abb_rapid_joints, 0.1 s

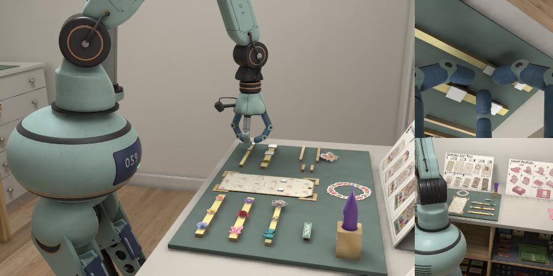R joints -32 36 120 -11 19 -49, 347 223 42, 1 -1 -100, -1 100 -1, 22, tips 0 -19 132, 17 10 132, -16 9 132. Torso joints 303. Base. Camera 588 -985 446, -28 91 -30, 96 29 -2
MoveAbsJ [-31.6,36.4,119.6,-10.7,19.3,-48.9], vmax, fine, tool0;
g_MoveTo 22.5;
Set_thumb [0.0,-19.4,132.4];
Set_index [16.8,9.6,132.5];
Set_middle [-16.4,9.4,132.3];
Set_torso [303.5];
Set_base [0.0,0.0,0.0];

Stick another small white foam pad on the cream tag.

MoveAbsJ [-32.3,36.9,119.6,-10.1,18.8,-48.6], vmax, fine, tool0;
g_MoveTo 23.0;
Set_thumb [0.0,-19.8,132.7];
Set_index [17.1,9.9,132.2];
Set_middle [-16.6,9.4,132.2];
Set_base [-0.1,0.1,0.0];
